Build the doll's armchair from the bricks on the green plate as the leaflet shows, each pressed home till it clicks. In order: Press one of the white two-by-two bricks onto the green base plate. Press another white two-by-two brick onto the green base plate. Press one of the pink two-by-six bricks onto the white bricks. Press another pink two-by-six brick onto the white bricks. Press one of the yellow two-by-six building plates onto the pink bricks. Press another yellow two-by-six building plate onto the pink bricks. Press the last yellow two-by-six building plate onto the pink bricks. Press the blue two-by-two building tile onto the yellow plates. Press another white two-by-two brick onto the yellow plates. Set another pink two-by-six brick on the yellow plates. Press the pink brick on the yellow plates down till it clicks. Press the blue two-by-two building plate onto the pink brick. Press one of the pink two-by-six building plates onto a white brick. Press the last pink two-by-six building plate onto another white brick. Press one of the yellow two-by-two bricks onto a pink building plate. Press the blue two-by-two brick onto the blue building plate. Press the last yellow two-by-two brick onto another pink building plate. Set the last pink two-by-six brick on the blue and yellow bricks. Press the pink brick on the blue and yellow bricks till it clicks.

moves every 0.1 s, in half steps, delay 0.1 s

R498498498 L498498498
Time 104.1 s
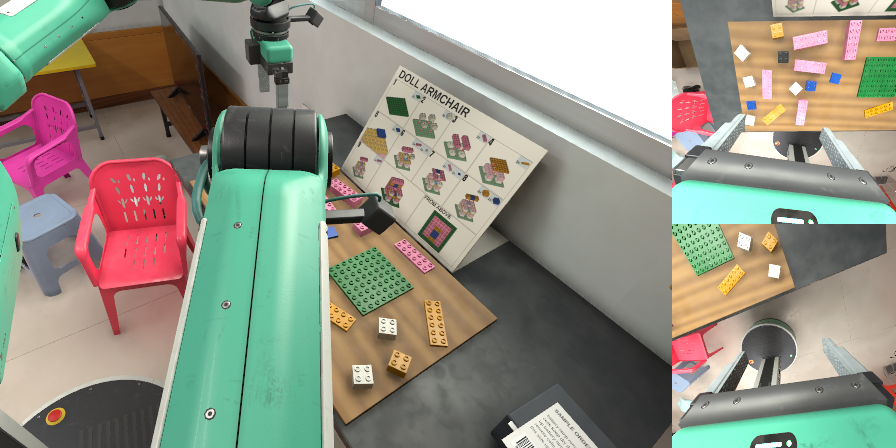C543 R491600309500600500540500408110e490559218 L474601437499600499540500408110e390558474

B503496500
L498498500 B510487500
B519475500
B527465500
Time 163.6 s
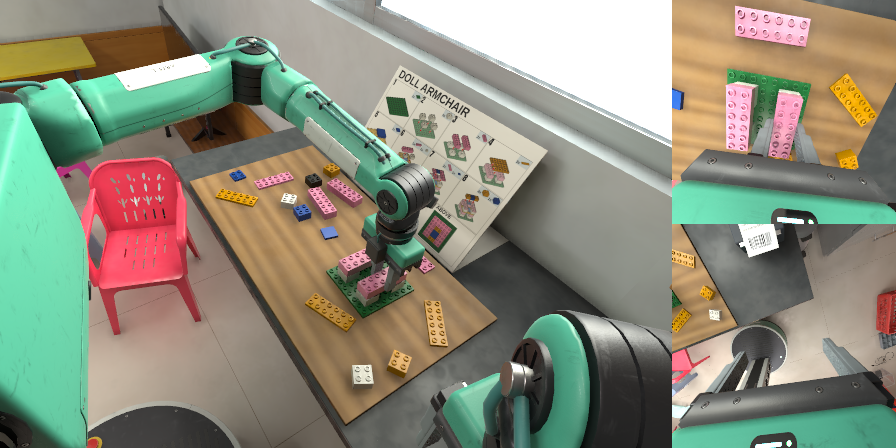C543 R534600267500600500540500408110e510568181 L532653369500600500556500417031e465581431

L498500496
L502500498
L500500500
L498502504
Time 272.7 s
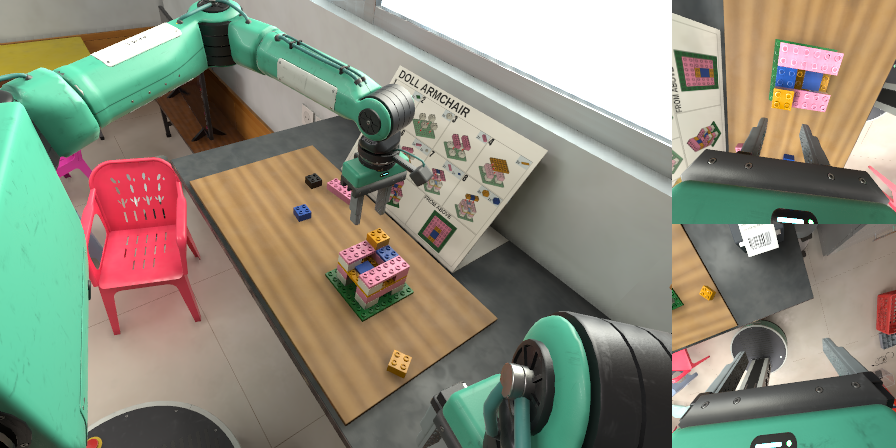C543 R533600267500600500540500408110e510568181 L522632392500600501416501445048e446571447

L423544572e417528547
L423546570500502500500e413528543
L425544568500502500500e416522535
L431542566500504502500
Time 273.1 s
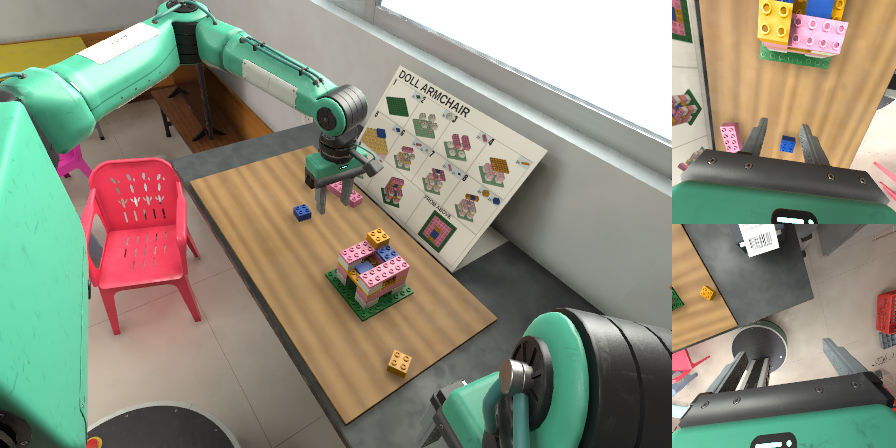C543 R533600267500600500540500408110e510568181 L505642408501600500415500447048e427576458

L438536557
L453534542500502500500
L470530526500502500500
L485518513
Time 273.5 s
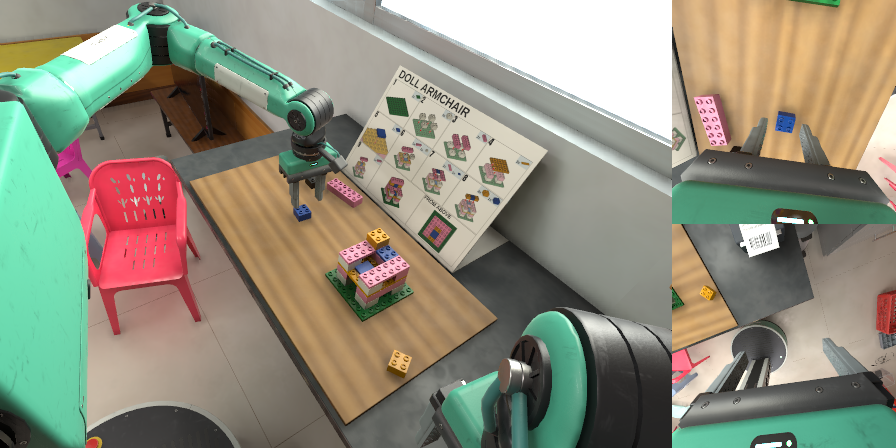C543 R533600268500600500540500408110e510568181 L492650420500600500414500449048e411580463

hold
hold
L498498498
hold
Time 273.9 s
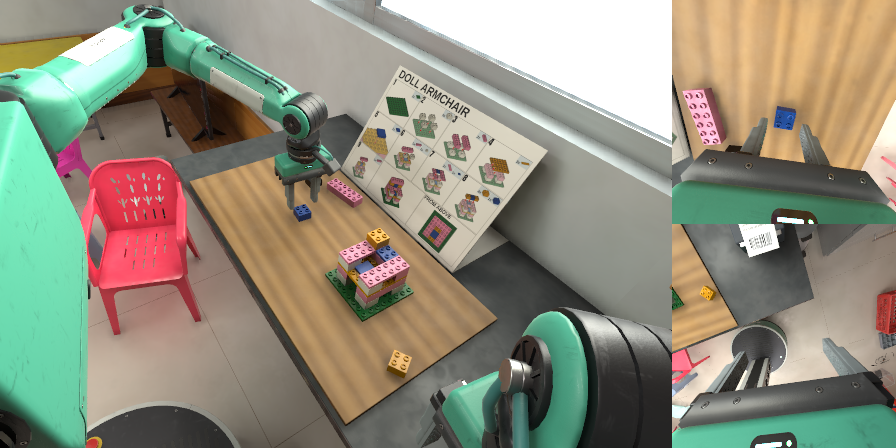C543 R533600268500600500540500408110e510568181 L491653422500600500414500450048e409581463

hold
L500498498
hold
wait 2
L498514498
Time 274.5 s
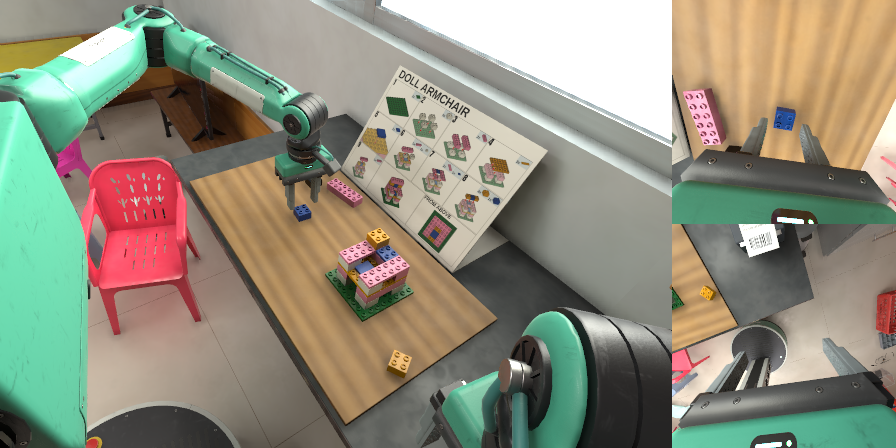C543 R533600268500600500540500408110e510568181 L491653422500600500414500449048e409581463

L498528498500502500500
L498530498
L500522498
L498512498
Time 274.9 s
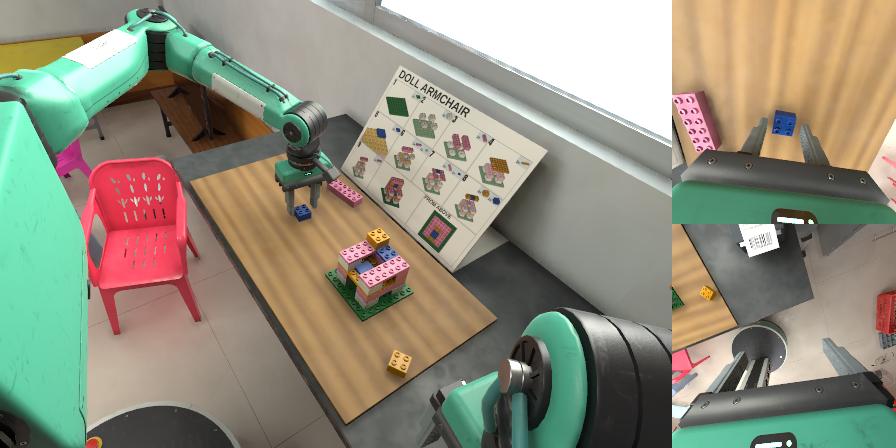C543 R533600268500600500540500408110e510568181 L491658421500600500413500450048e410583463

L498506500
L498502500
hold
L498498500500500500460
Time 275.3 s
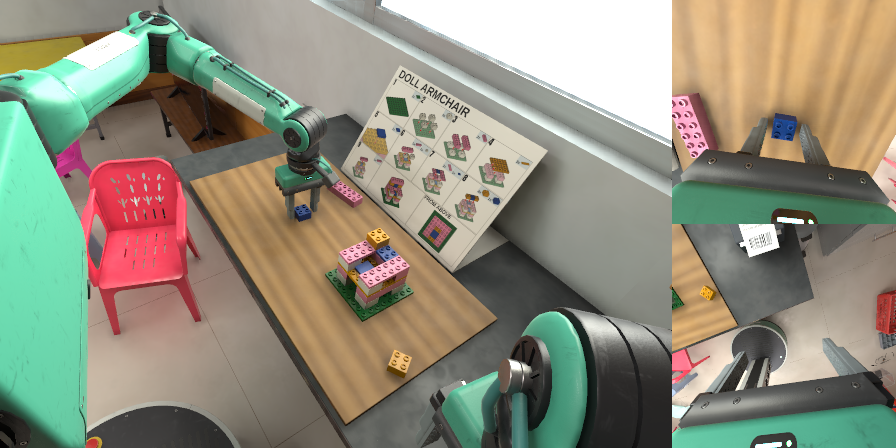C543 R533600268500600500540500408110e510568181 L491660421500600500413500450048e410584463

L498498500500500500460
L500498500502500500464
hold
L498496498
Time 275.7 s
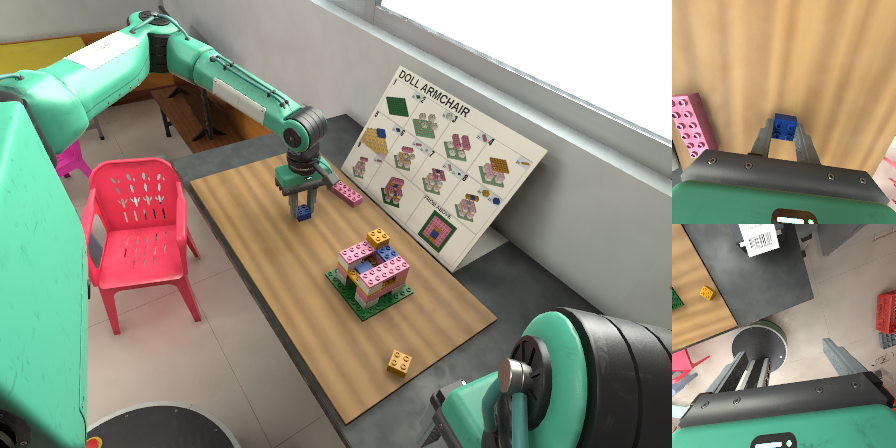C543 R533600268500600500540500408110e510568181 L491660421500600500413500450031e411584463

L498480498
Re502500502 L504462494500498498500e504482500
L518452479e524474494
L535450461500498500500
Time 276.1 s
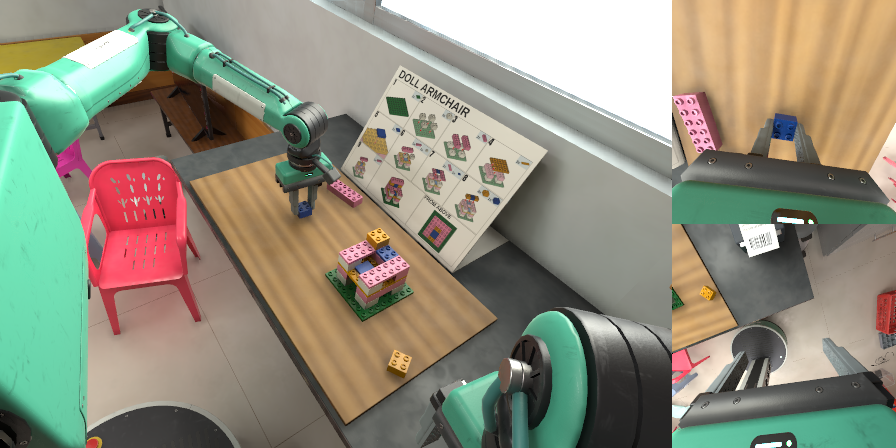C543 R533600268500600500540500408110e510568181 L491656421500600501414501450031e411582463

L552450446500496502500
L561448437
L565444433500498500500
L567442431500498498500e585472461
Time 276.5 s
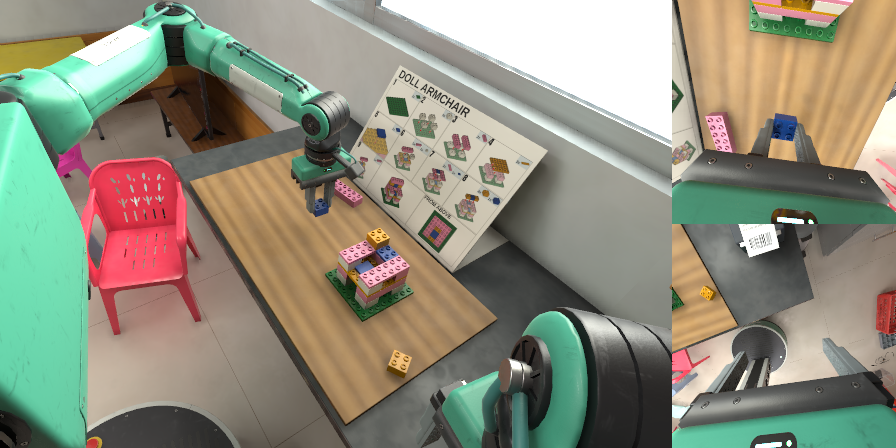C543 R534600268500600500540500408110e510568181 L502645410499600501415500448031e424578459

L567444429500496498500e585470455
L567446429e584472449
L571460428500498500500e586484443
L573474428e585488437
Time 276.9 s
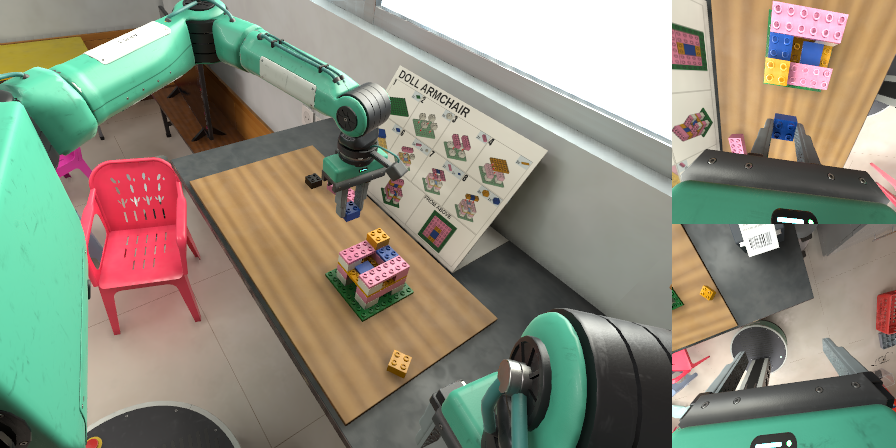C543 R533600267500600500540500408110e510568181 L517633395500600500416500446031e442571449

L565488433500498498500e572494442
L552498446500496498500e558500449
L533512465
L517520483500498498500
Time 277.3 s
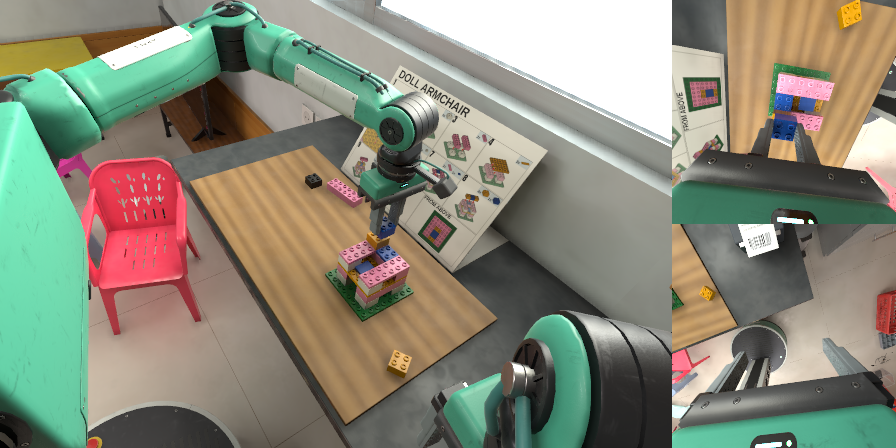C543 R534600267500600500540500408110e510568181 L532630381500600501417500445031e458569437

L506516494
hold
hold
hold
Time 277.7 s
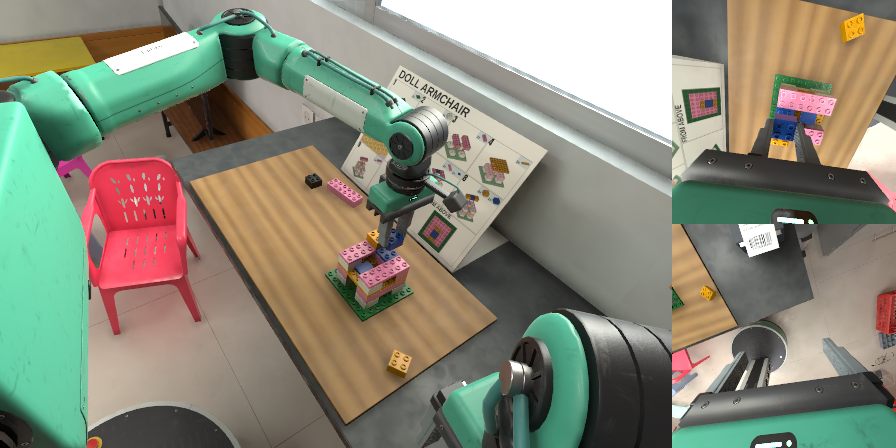C543 R533600267500600500540500408110e510568181 L534634378500600501417500444031e461571435

hold
hold
L496498504
hold
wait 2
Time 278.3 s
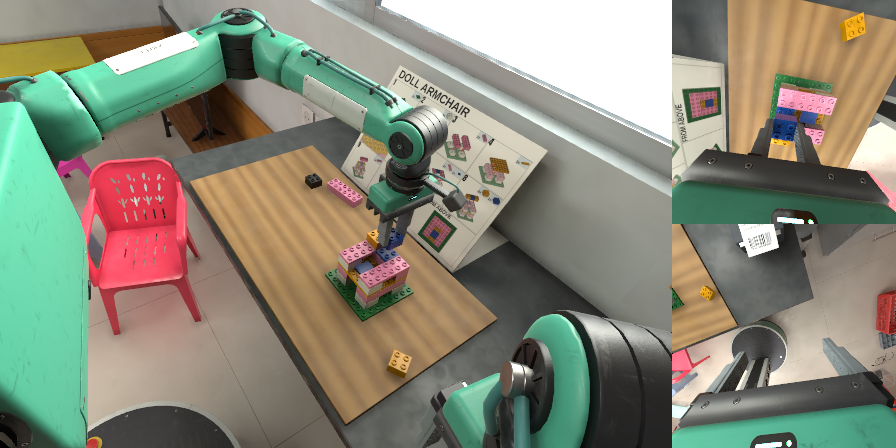C543 R533600267500600500540500408110e510568181 L534634378500600501417501444031e461571435

L498504498
L500512496
L498522498500502500500
L496526502
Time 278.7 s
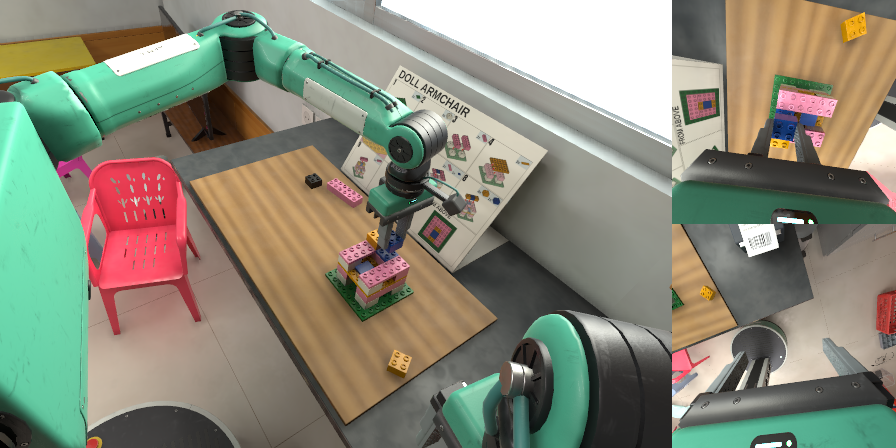C543 R533600267500600500540500408110e510568181 L535636378500600501417500444031e461572434

L496522504
L496512502
L494504502
L494500504
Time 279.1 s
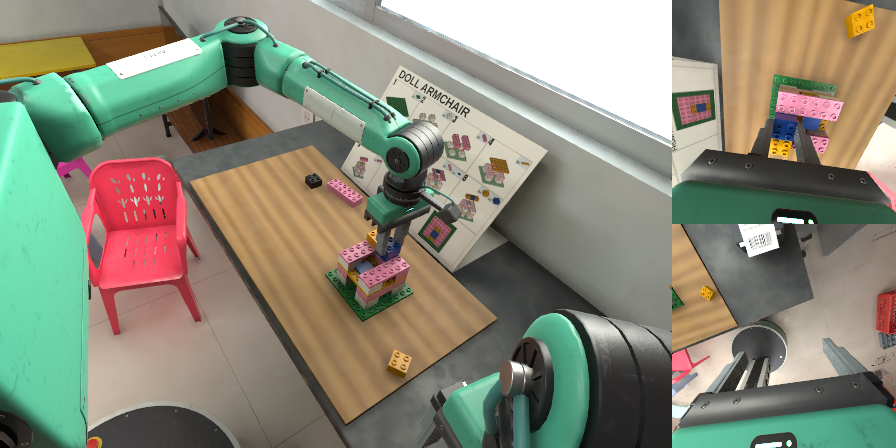C543 R533600267500600500540500408110e510568181 L534640378500600501417500445031e461575435

L498498504
L500498504
L496498500
L494498496
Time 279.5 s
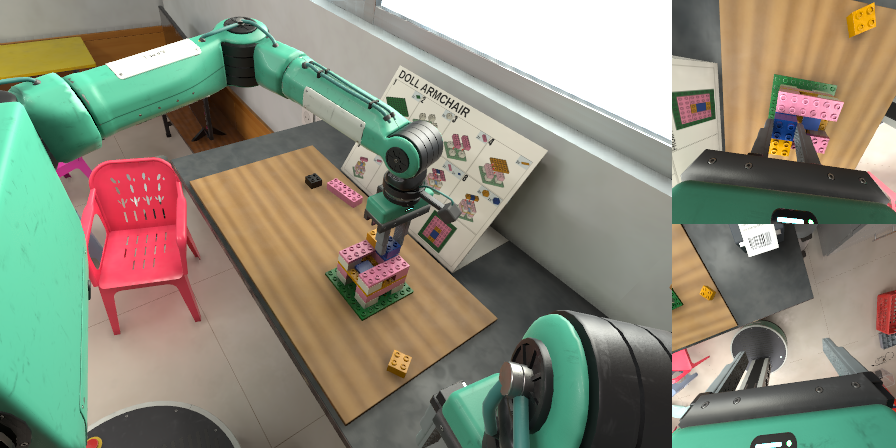C543 R533600267500600500540500408110e510568181 L534640379500600501417500445031e461575435

L496500498
L500500500
hold
L498502500
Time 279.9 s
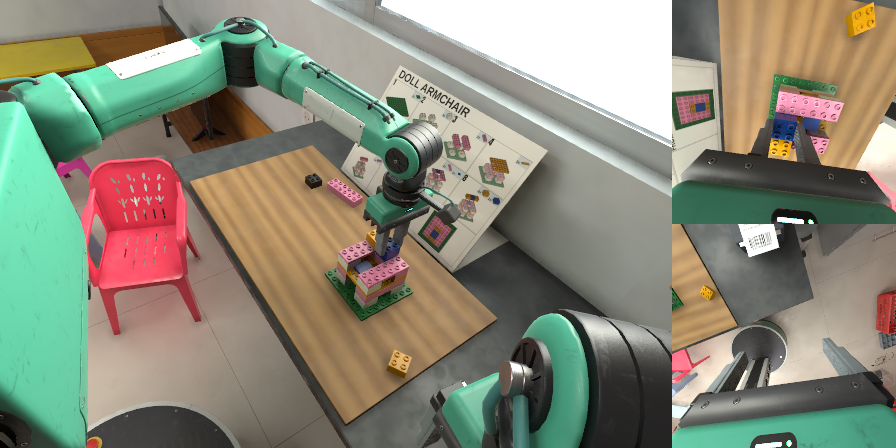C543 R533600267500600500540500408110e510568181 L534640378500600501417500445031e461575435

L498508500
L498516500
L498520500
L498520500
L498522500
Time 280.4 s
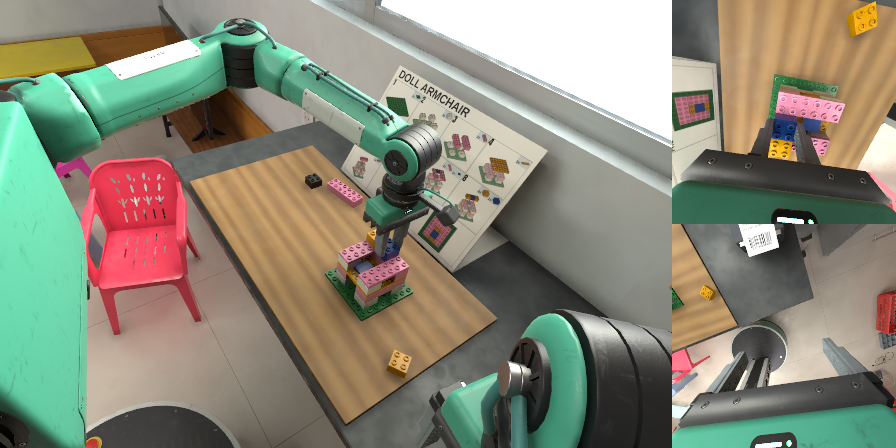C543 R533600267500600500540500408110e510568181 L534641378500600501417501445031e461576435

hold
hold
L498510500e502500498
L498500500500500500510e502496498
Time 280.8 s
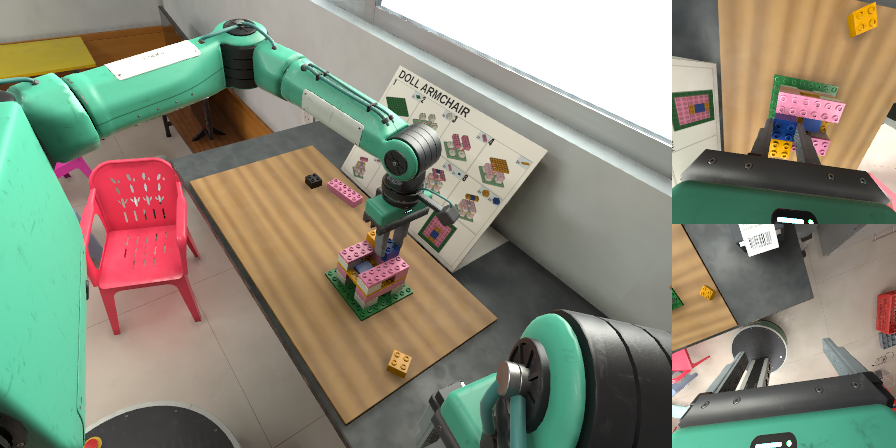C543 R533600267500600500540500408110e510568181 L534641378501600501417501444031e461576435

L498498500500500500509e502498498
hold
hold
L496498500
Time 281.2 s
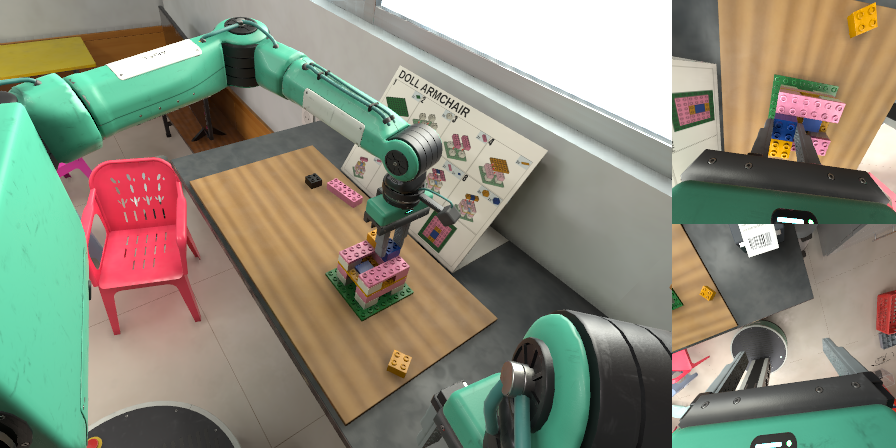C543 R534600267500600500540500408110e510568181 L534641378500600501417501445032e461575435

hold
L496496502
L496478502
L498458496500498500508
L498450476498490500500
